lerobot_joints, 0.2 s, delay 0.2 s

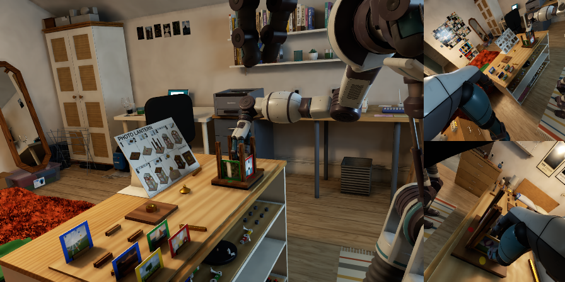R joints -2 53 24 79 95 -90 -89, 421 -668 104, 4 9 -100, 41 91 9, 21, tips 22 37 153, 33 79 155, 9 78 154. L joints 90 127 -56 135 132 -72 -32, 247 454 572, 0 0 -100, -71 70 0, 119, tips 22 14 152, 30 -130 154, 6 -130 154. Torso joints 558. Base. Camera 294 758 568, 17 -95 -25, -98 -16 -8
{"right_j1.pos": -2.3, "right_j2.pos": 52.8, "right_j3.pos": 23.6, "right_j4.pos": 78.8, "right_j5.pos": 95.1, "right_j6.pos": -89.7, "right_j7.pos": -88.5, "right_grip.pos": 17, "right_thumb_x.pos": 21.5, "right_thumb_y.pos": 37.4, "right_thumb_z.pos": 152.7, "right_index_x.pos": 33.4, "right_index_y.pos": 78.8, "right_index_z.pos": 154.5, "right_middle_x.pos": 8.6, "right_middle_y.pos": 78.2, "right_middle_z.pos": 154.4, "left_j1.pos": 89.7, "left_j2.pos": 126.8, "left_j3.pos": -55.9, "left_j4.pos": 135.1, "left_j5.pos": 132.4, "left_j6.pos": -72.2, "left_j7.pos": -32.5, "left_grip.pos": 100, "left_thumb_x.pos": 21.5, "left_thumb_y.pos": 13.7, "left_thumb_z.pos": 151.9, "left_index_x.pos": 29.9, "left_index_y.pos": -129.6, "left_index_z.pos": 153.6, "left_middle_x.pos": 5.8, "left_middle_y.pos": -130.2, "left_middle_z.pos": 154.5, "t1.pos": 557.9, "forward.pos": 0.0, "left.pos": 0.0, "turn_left.pos": 0.0}

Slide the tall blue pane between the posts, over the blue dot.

{"right_j1.pos": -3.1, "right_j2.pos": 53.7, "right_j3.pos": 25.3, "right_j4.pos": 80.9, "right_j5.pos": 95.9, "right_j6.pos": -90.7, "right_j7.pos": -86.4, "right_grip.pos": 18, "right_thumb_x.pos": 21.6, "right_thumb_y.pos": 36.6, "right_thumb_z.pos": 152.7, "right_index_x.pos": 33.4, "right_index_y.pos": 79.2, "right_index_z.pos": 154.5, "right_middle_x.pos": 8.5, "right_middle_y.pos": 78.2, "right_middle_z.pos": 154.0, "left_j1.pos": 89.7, "left_j2.pos": 126.8, "left_j3.pos": -56.0, "left_j4.pos": 135.1, "left_j5.pos": 132.4, "left_j6.pos": -72.3, "left_j7.pos": -32.6, "left_grip.pos": 100, "left_thumb_x.pos": 21.5, "left_thumb_y.pos": 13.7, "left_thumb_z.pos": 151.9, "left_index_x.pos": 29.9, "left_index_y.pos": -129.6, "left_index_z.pos": 153.6, "left_middle_x.pos": 5.8, "left_middle_y.pos": -130.1, "left_middle_z.pos": 154.5, "t1.pos": 557.9, "forward.pos": 0.0, "left.pos": 0.0, "turn_left.pos": 0.0}
